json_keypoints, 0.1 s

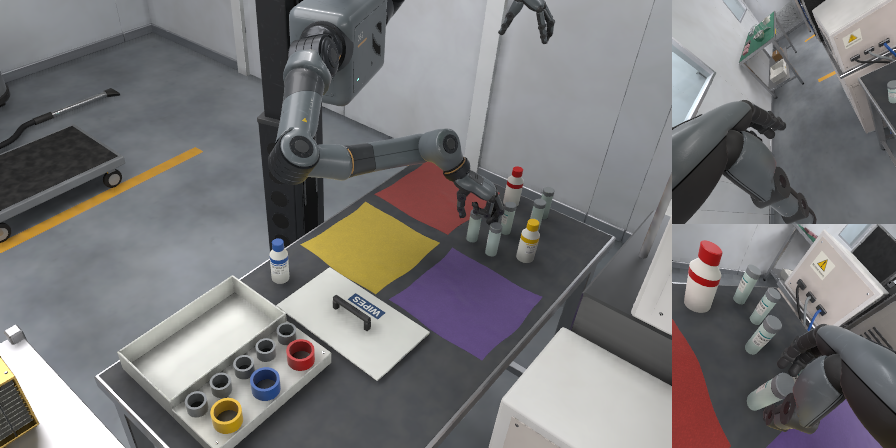R 509 -210 81, 1 0 -100, 99 17 1, 49, tips 17 14 123, 27 80 125, 6 80 124, -13 40 67. L 478 267 360, -1 -1 -100, -100 0 1, 96, tips 17 13 122, 29 -106 123, 6 -107 125, -18 -107 121. Base. Camera 700 -1469 1039, -32 71 -63, 91 41 0
{"right": {"points": [507.2, -210.0, 201.0, 474.7, -216.3, 80.5, 542.9, -204.6, 81.4], "thumb": [16.6, 13.9, 123.3], "index": [26.5, 79.6, 124.6], "middle": [5.6, 79.7, 124.1], "ring": [-13.1, 40.2, 66.7]}, "left": {"points": [479.1, 267.4, 479.5, 420.2, 266.9, 359.9, 536.2, 266.6, 359.1], "thumb": [16.9, 12.7, 122.0], "index": [29.1, -106.0, 123.5], "middle": [5.6, -107.0, 124.6], "ring": [-18.0, -107.0, 121.0]}, "base": [0.0, 0.0, 0.000]}

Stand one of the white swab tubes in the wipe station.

{"right": {"points": [507.1, -210.1, 201.3, 483.7, -214.8, 81.0, 533.6, -206.3, 81.7], "thumb": [16.6, 24.7, 123.3], "index": [25.5, 68.9, 124.6], "middle": [5.6, 69.9, 124.1], "ring": [-13.1, 40.9, 66.8]}, "left": {"points": [479.2, 267.3, 479.8, 420.3, 266.8, 360.2, 536.3, 266.6, 359.4]}}
